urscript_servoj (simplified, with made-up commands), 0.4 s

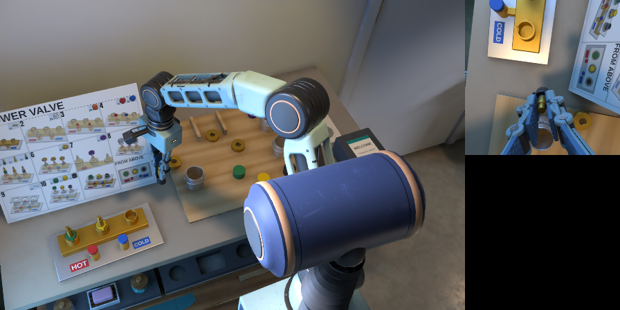R joints -1 30 30 94 -11 60 -81, 487 227 140, -4 8 -100, 91 41 0, 12. Torso joints 348. Base. Camera -262 390 1193, 55 -27 -79, -39 -92 5
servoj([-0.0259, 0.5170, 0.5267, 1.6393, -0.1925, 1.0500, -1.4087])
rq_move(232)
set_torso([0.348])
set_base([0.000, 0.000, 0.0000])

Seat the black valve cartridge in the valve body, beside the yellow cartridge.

servoj([-0.1865, 0.5703, 0.5818, 1.6101, -0.2505, 1.0457, -1.3932])
rq_move(255)
